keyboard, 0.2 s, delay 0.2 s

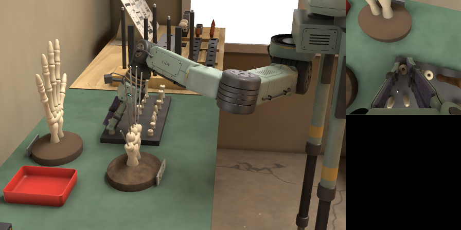R -180 637 1387, -46 88 -6, -14 0 99, 16. Base. Camera 1491, 0 40 92, 100 -1 0

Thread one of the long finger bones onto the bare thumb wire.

> a3 r23 s4 x6
